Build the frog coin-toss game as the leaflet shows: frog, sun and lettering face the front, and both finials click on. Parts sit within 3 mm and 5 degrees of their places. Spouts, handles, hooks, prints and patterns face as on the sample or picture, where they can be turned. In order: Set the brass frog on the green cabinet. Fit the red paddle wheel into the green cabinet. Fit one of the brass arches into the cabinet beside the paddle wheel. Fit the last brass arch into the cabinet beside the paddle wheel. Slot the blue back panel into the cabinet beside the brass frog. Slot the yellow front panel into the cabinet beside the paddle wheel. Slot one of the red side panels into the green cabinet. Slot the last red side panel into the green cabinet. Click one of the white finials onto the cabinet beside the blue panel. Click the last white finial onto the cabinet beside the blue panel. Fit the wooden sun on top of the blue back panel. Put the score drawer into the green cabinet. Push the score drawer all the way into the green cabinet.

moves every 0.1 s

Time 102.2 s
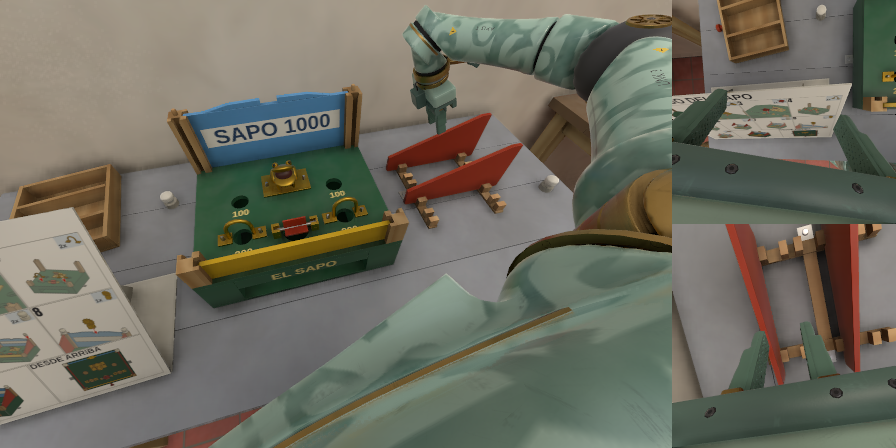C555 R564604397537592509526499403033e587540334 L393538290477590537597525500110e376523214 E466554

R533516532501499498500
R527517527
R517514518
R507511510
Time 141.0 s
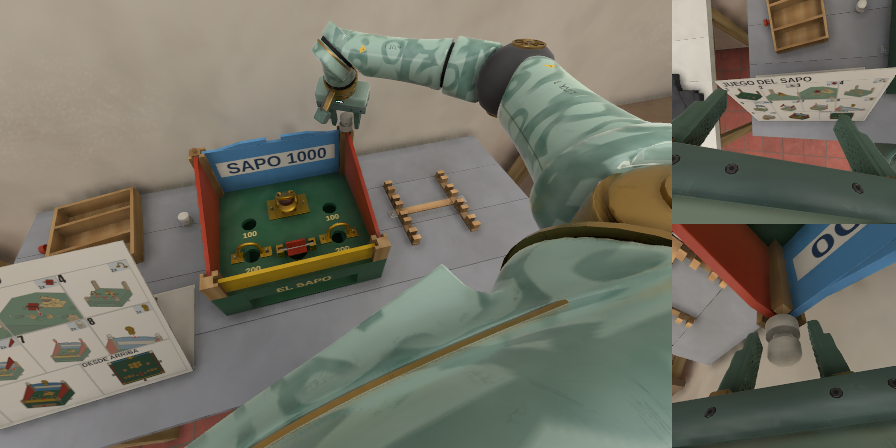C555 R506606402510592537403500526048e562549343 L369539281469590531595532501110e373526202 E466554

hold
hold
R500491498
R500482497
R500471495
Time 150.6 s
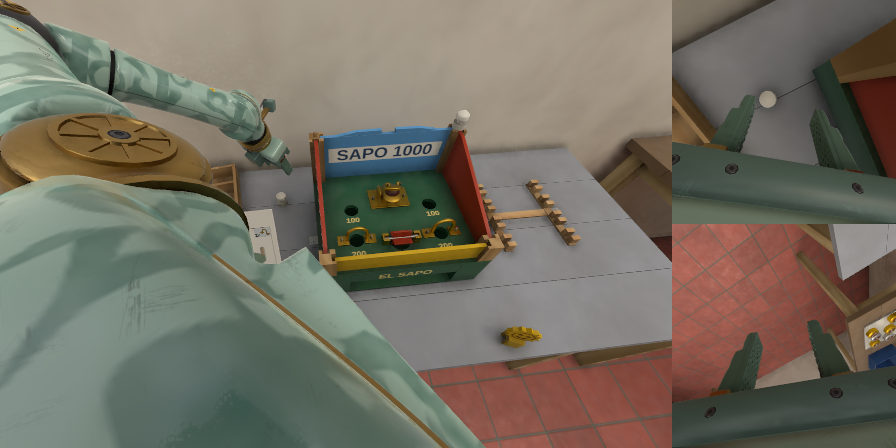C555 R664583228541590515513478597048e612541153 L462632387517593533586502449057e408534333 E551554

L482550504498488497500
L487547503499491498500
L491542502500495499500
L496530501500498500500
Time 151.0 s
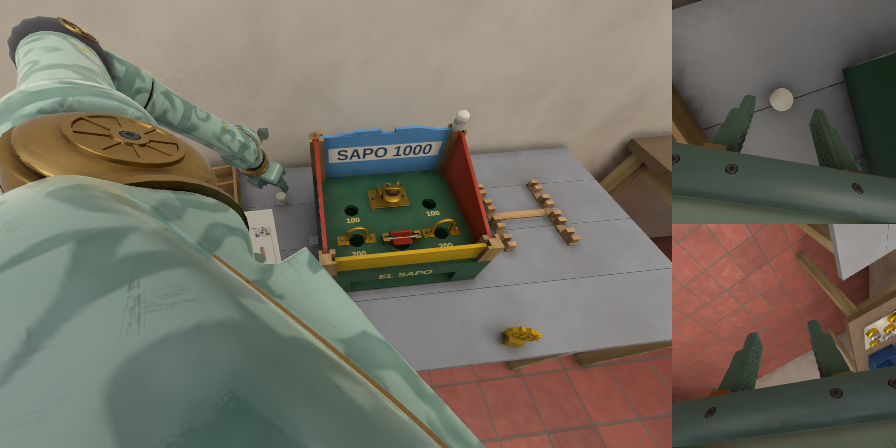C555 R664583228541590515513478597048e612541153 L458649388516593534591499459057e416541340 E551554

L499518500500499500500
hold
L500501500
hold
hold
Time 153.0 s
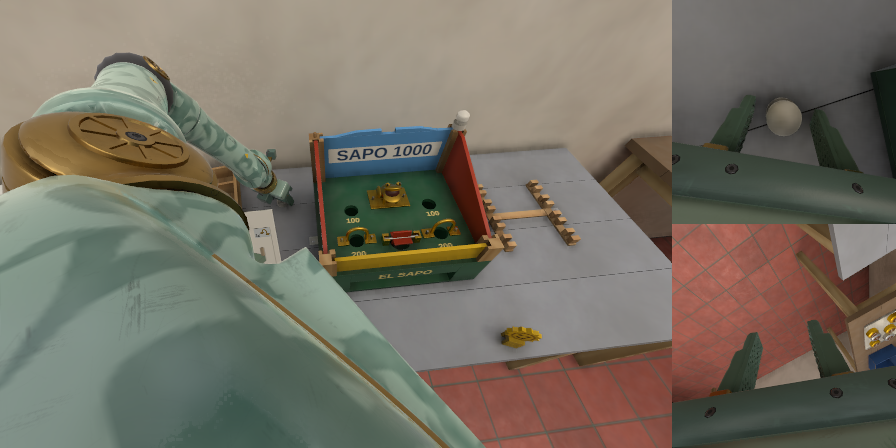C555 R664583228541590515513478597048e612541153 L459669391515593534592499461057e428553346 E551554

Le503502501
hold
hold
L499500500500500500460
L500500500500500500460
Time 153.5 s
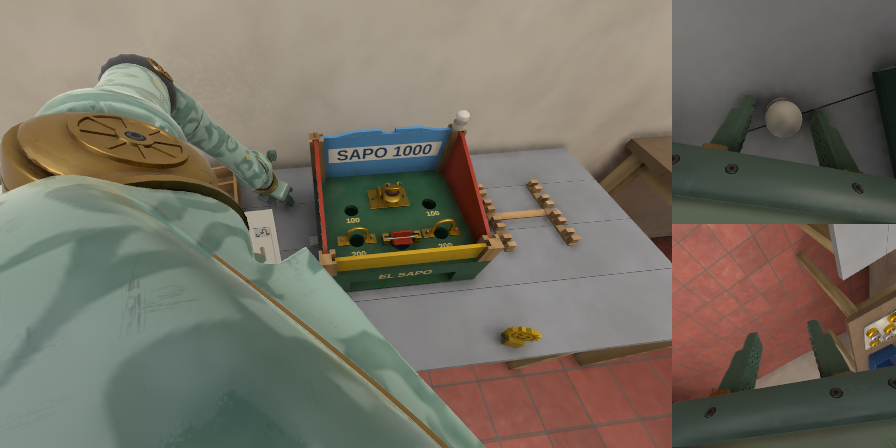C555 R664583228541590515513478597048e612541153 L459669391516593534592499461045e429554346 E551554

L500500500500500500460
L500500500500500500490
L500500500500500500490
L500500500500500500490
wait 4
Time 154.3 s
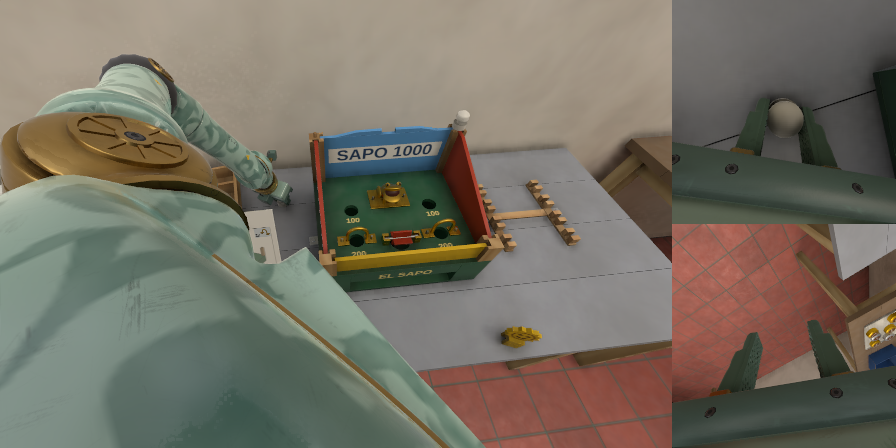C555 R664583228541590515513478597048e612541153 L459669391515593534592499461030e429554346 E551554

L499492499
L500482500
L500467500
L501455500
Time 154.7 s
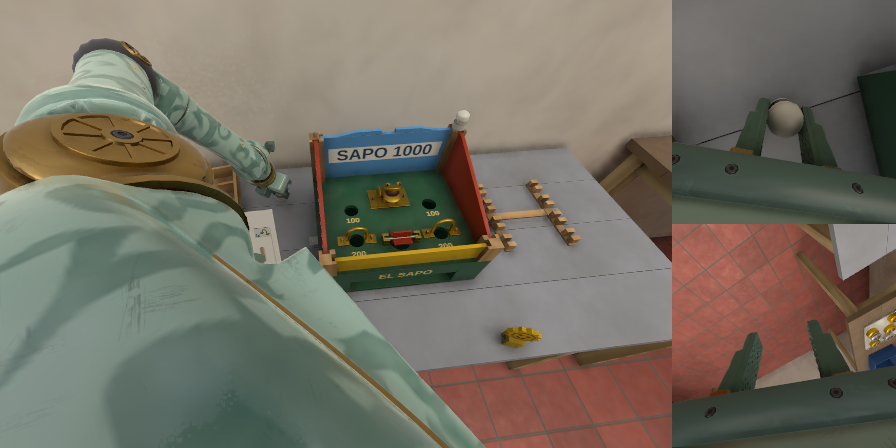C555 R664583228541590515513478597048e612541153 L459659391515593534592499461030e425549345 E551554

L503448499
L505445499
L508444500
L511444501
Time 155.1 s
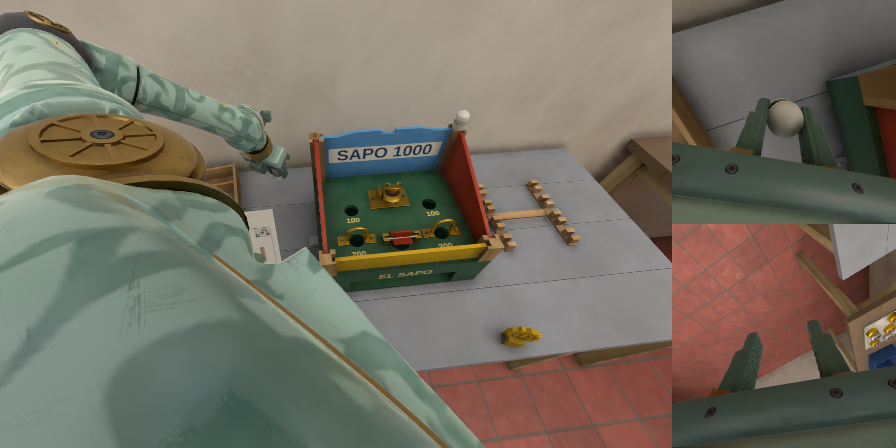C555 R664583228541590515513478597048e612541153 L462636391516593534592499460030e412539337 E551554

L514445502
L517446502
L521447502
L526449503
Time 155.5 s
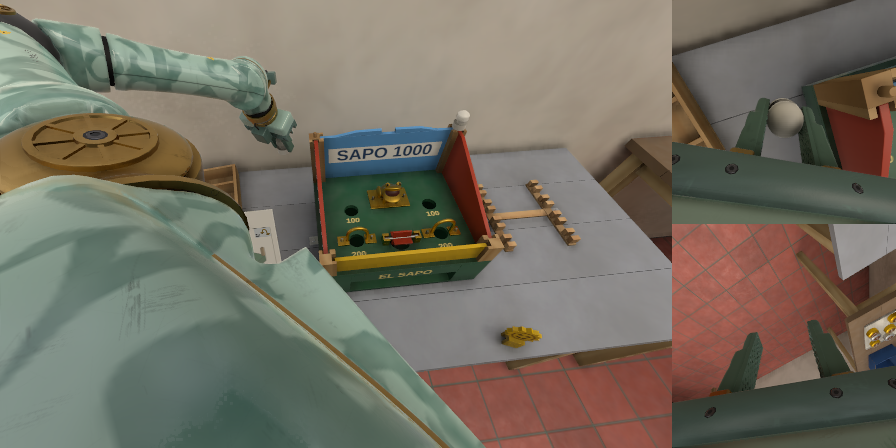C555 R664583228541590515513478597048e612541153 L469614392516593534592499460030e407536332 E551554

L531453503
L535459504500499500500
L538471504
L536486503
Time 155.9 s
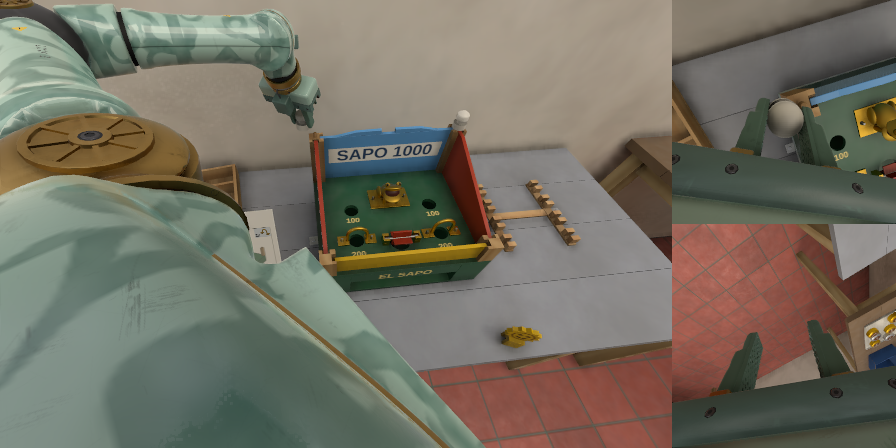C555 R664583228541590515513478597048e612541153 L482599393515593534592499460030e413536337 E551554

L524500502
L511508501
L502507500
hold
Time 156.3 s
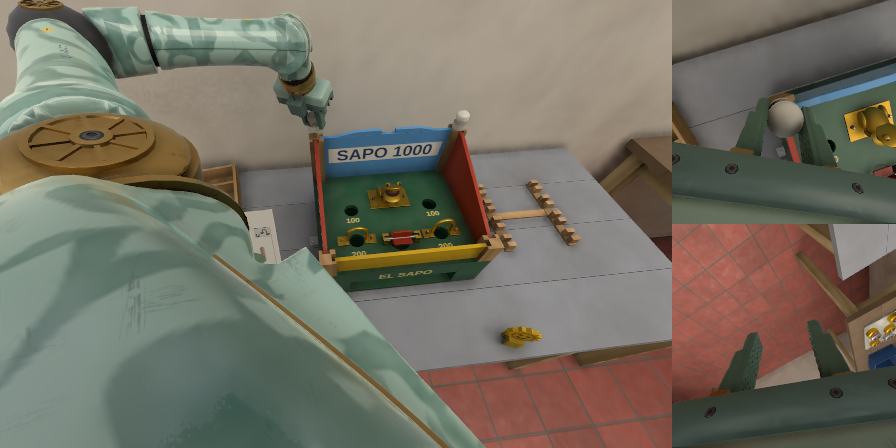C555 R664583228541590515513478597048e612541153 L489601394515593534592499461030e417538341 E551554

hold
L500500499
hold
L500502499
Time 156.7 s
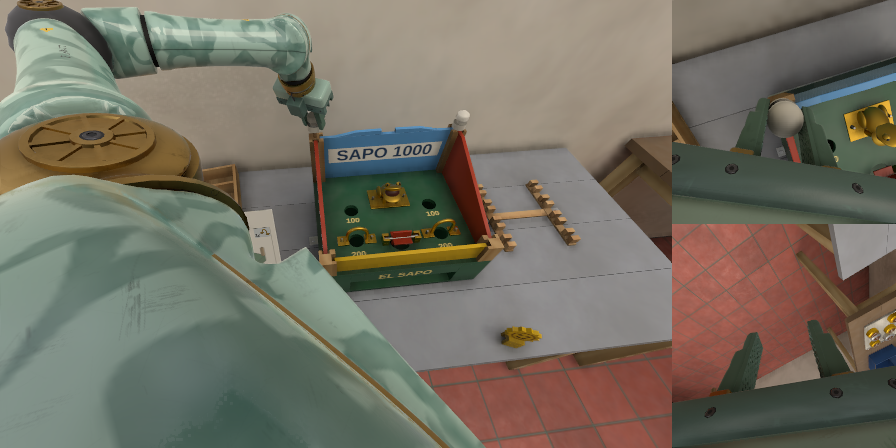C555 R664583228541590515513478597048e612541153 L489601394515593534592499461030e417538341 E551554

L500504499
L501506499
L501506499
L500505500
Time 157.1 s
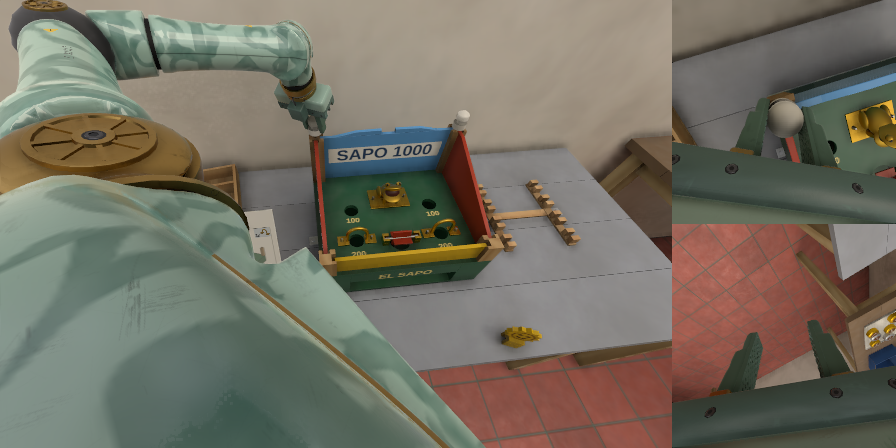C555 R664583228541590515513478597048e612541153 L489603393515593534592499461030e418538341 E551554

L499505500
L499506499
L500506499
L500505500
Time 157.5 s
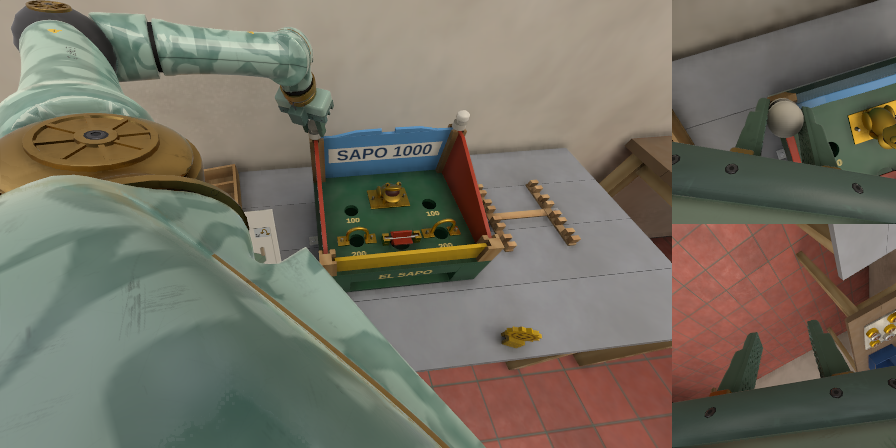C555 R664583228541590515513478597048e612541153 L489606393515593534592499461030e418538341 E551554

L500505500
L500505499
L500508499
L500510499
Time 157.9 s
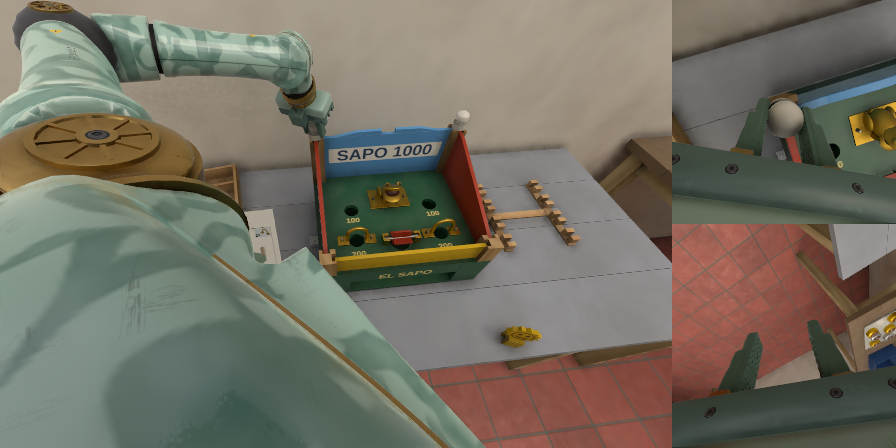C555 R664583228541590515513478597048e612541154 L489607394516593535592499461030e418539342 E551554

L500512499
L500514499
hold
hold
L500512499
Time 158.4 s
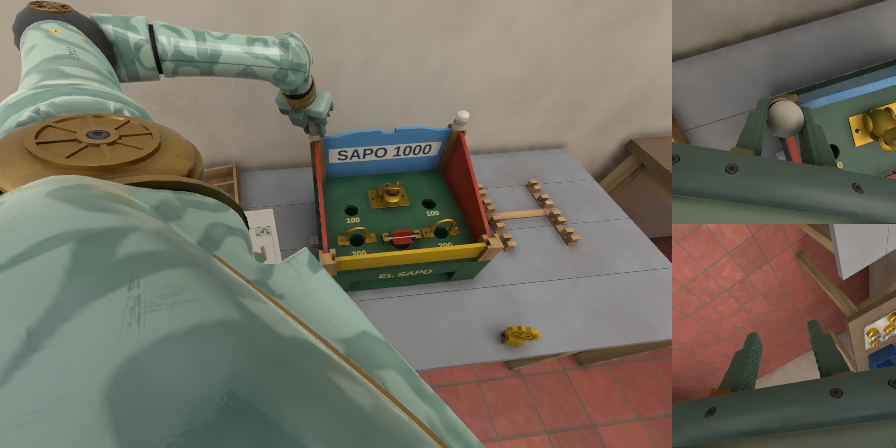C555 R664583228541590515513478597048e612541154 L489607394516592535592499461030e418539342 E551554

L500510499
L500506499
L500502499
L500500499
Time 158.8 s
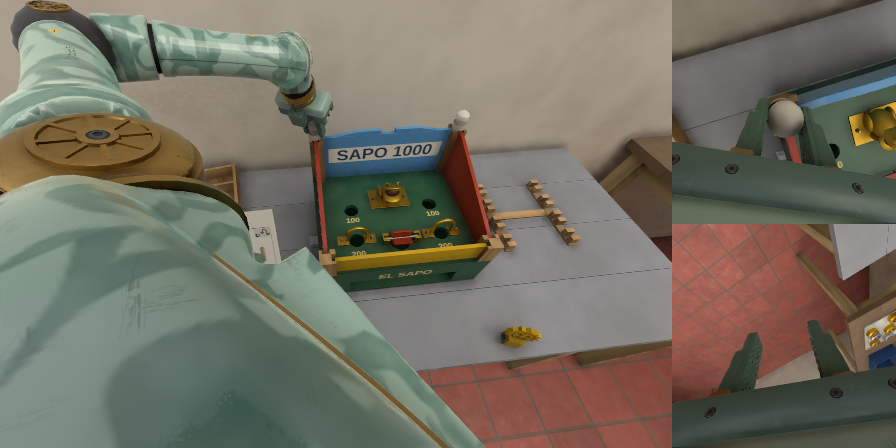C555 R664583228541590515513478597048e612541153 L489606393516592535592499461030e418539341 E551554

L501498499
hold
hold
hold
L500499499500500500500
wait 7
L500499499500500500518
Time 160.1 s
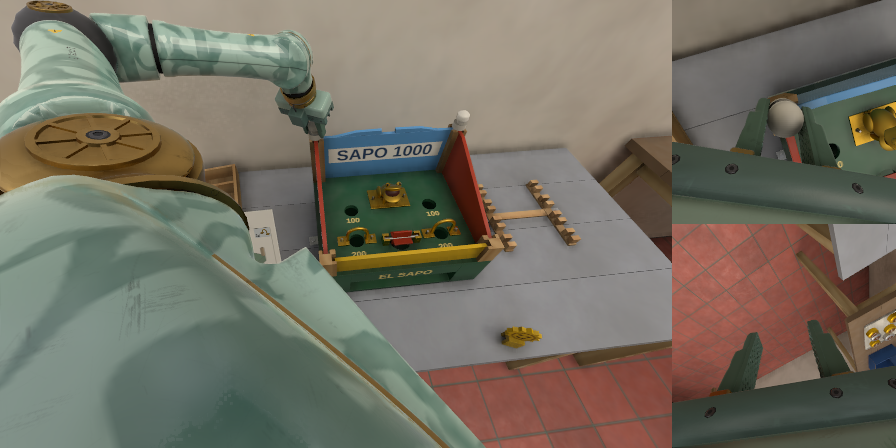C555 R664583228541590515513478597048e612541153 L489607393515593534592499461030e418539341 E551554

hold
hold
L499500500
hold
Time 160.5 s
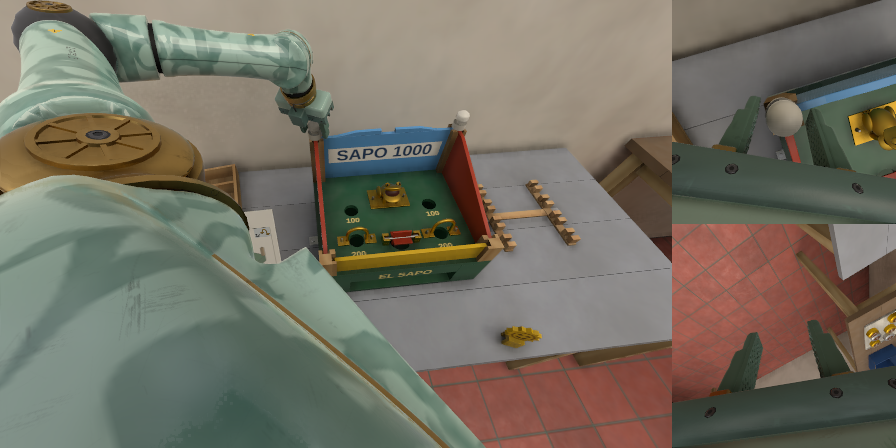C555 R664583228541590515513478597048e612541153 L489606393515593534592499461048e418539342 E551554

hold
hold
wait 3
L499500499499500500500
hold
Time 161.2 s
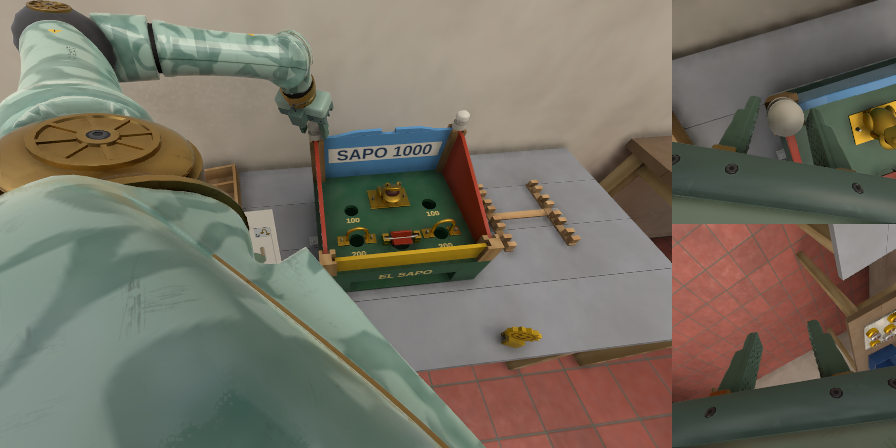C555 R664583228541590515513478597048e612541153 L489607393515593534592499461048e418539341 E551554

hold
L500498500
L500491498
L500482496
